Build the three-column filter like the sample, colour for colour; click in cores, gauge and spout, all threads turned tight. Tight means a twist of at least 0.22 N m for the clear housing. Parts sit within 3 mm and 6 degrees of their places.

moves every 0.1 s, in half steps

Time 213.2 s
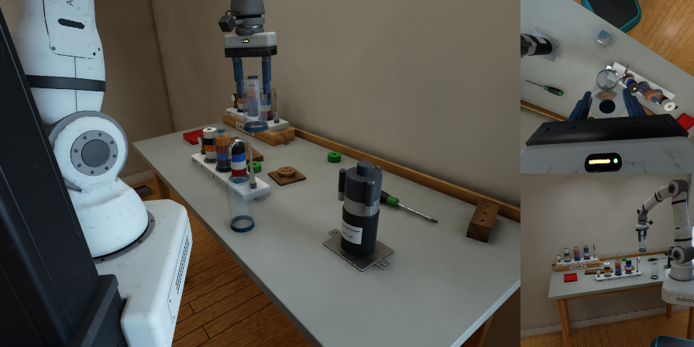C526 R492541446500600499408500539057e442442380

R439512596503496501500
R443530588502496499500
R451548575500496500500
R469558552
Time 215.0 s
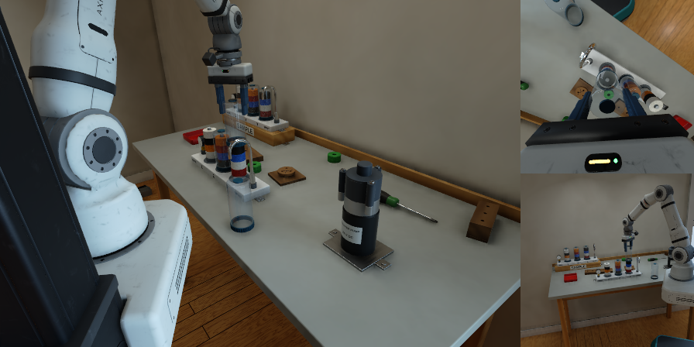C526 R478560469500600500407500536057e446448399

R500512500
hold
hold
hold
R500528500
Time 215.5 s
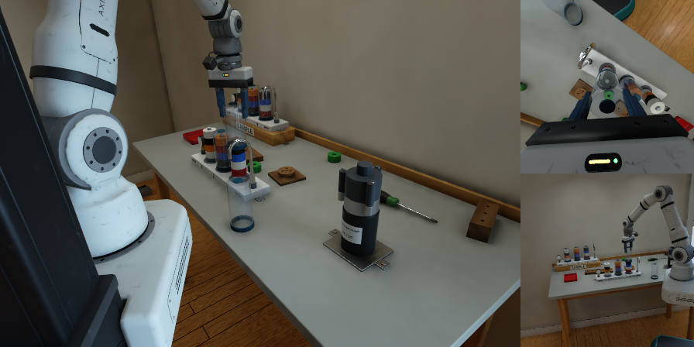C526 R478562469500600500407500536057e446448400

R500558500
R500580500
R500580500
R499566498
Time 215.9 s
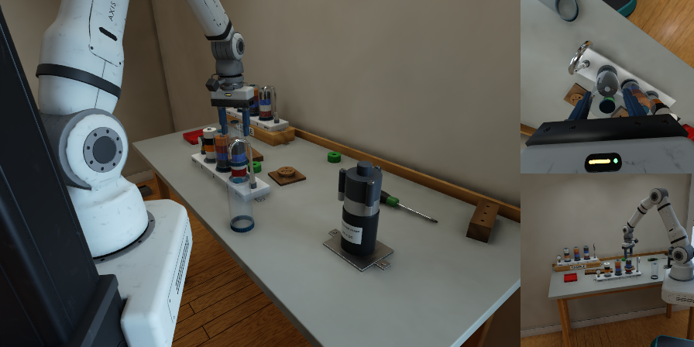C526 R478576469500600500407500536057e450453408

R500548500
R500536500
R500526500
R502514499
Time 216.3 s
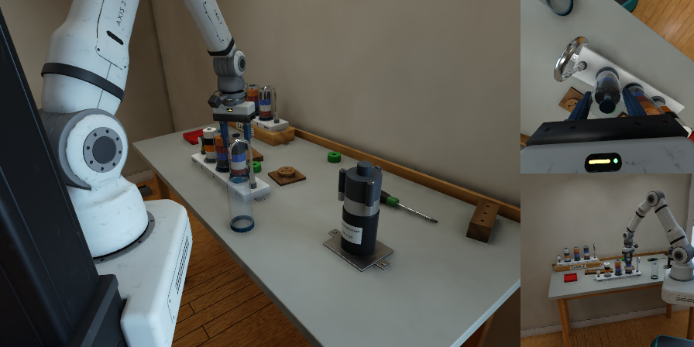C526 R477585469500600500407500536058e452457413

R502504499
hold
hold
R502502499500508500500
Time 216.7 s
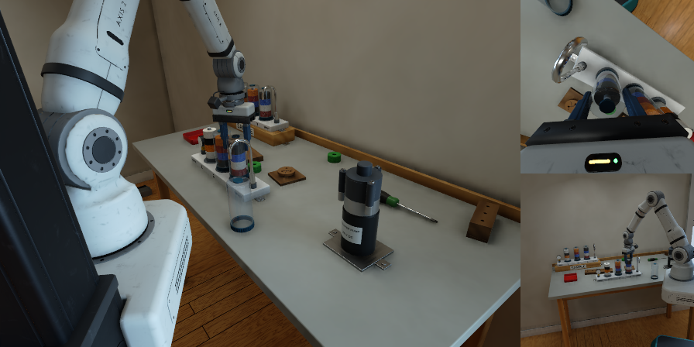C526 R477585469500600500407500536057e452457413

R502500499500522500500
R502500499500556500500
R502500499500590500500
R502500499500608500500
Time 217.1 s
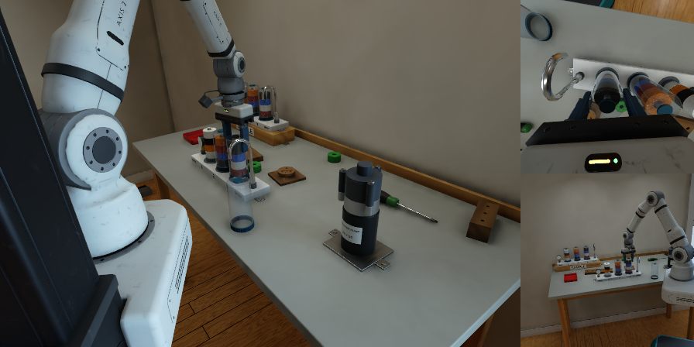C526 R477585469500600500434500575057e452457413

R503500501500612500500
R503500501499612498500
R503500501497610499500
R503500501497610499500
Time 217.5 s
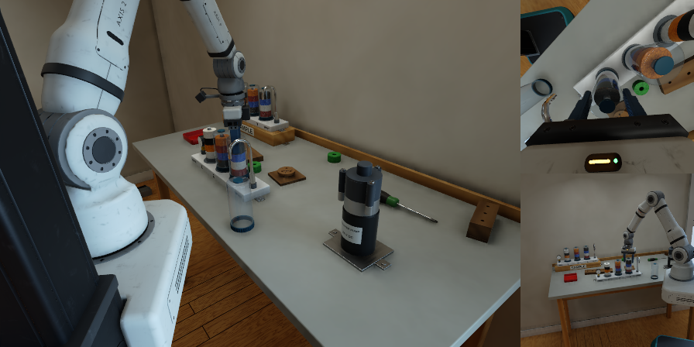C526 R477586469500600501510499600057e452457413

R503500501497612499500
R503500501497612499500
R503500501498610501500
R503500501498610501500
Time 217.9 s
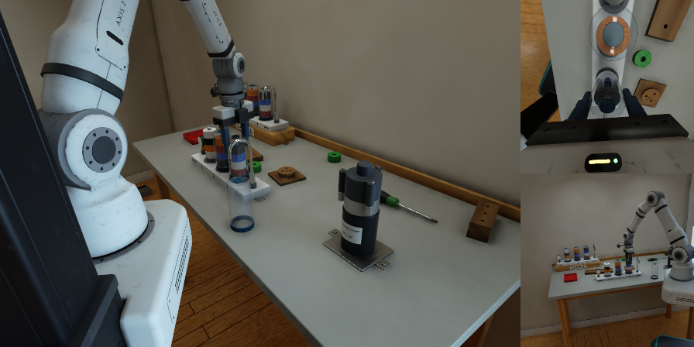C526 R477586469500600501579499561057e452457413

R503500501498612501500
R503500501498612501500
R503500501498604501500
R503500501498566501500
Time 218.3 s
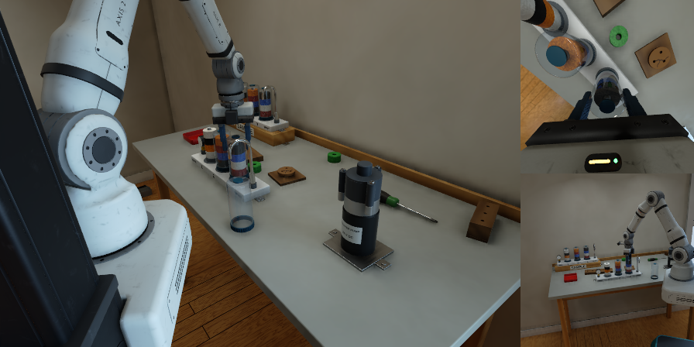C526 R477586469501600501599499490057e452457413

hold
hold
hold
R503500501498498501510
R503500501498488501500
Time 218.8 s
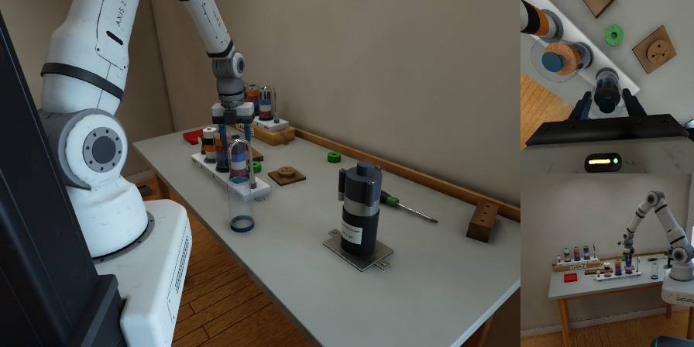C526 R477586469501600501599499486057e452457413

R503500501498450501500
R503500501498412501500
R500500500499392503500
R500500500501390502500
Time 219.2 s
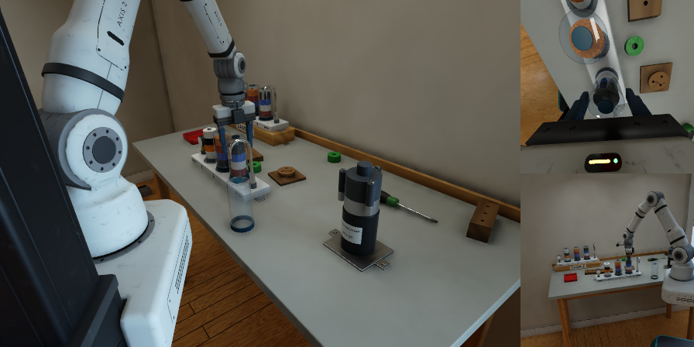C526 R478586469500600500588500548067e452457414

R500500500500390500500
R499500498500390500500
R497500499500390500500
R500500500501390502500
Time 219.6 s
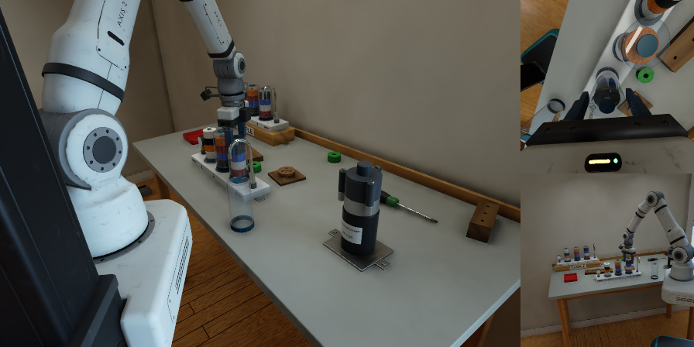C526 R478586469500600500527500596067e452457414

R500498500501390502500
R500498500500390500500
R499500498500390500500
R500500500500390500500
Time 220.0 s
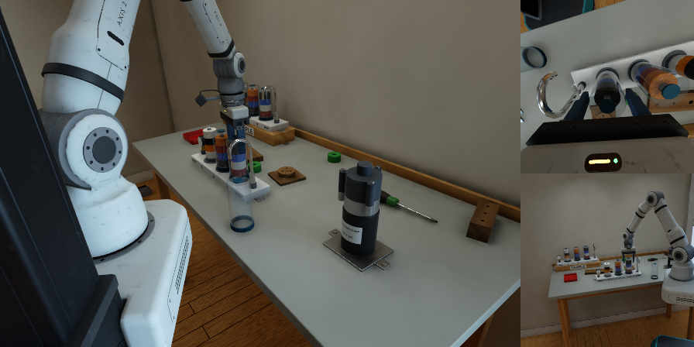C526 R477586469500600500449500586067e452457414

R500500500501390502500
R500500500501390502500
R499500498500392500500
R500500500500390500500
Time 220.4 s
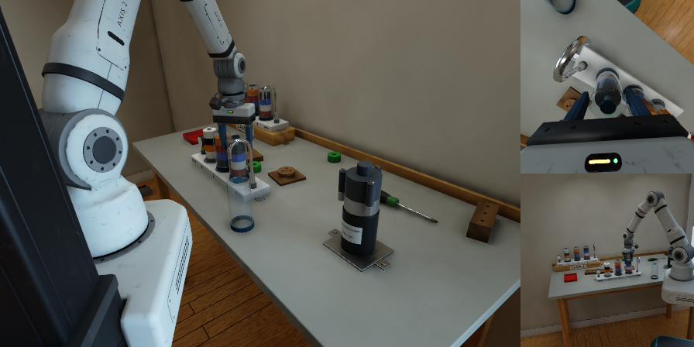C526 R477586469500600500403500523067e452457414

R500498500500390500500
R500500500501390502500
R499500498501390502500
R500500500502390499500
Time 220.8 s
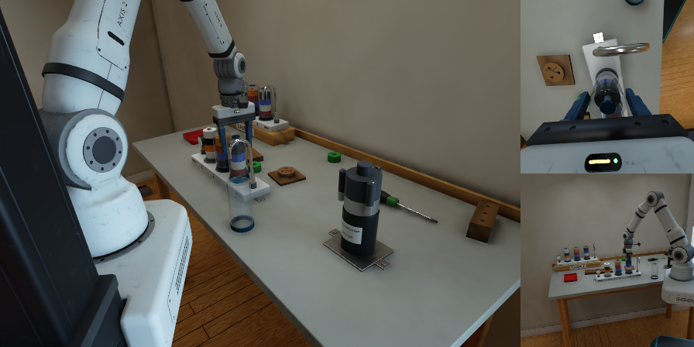C526 R477586469500600500416500445067e452457414

R500500500502390499500
R500498500500390500500
R500498500500392500500
R500500500501392502500
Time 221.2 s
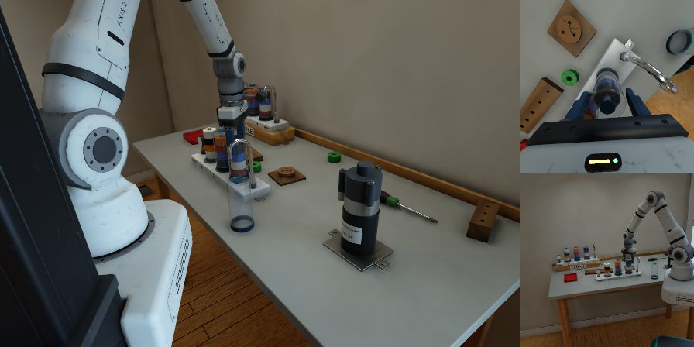C526 R477586469500600500481500402067e452457414

R499500498501390502500
R500500500500390500500
R500500500502390499500
R500500500501396502500
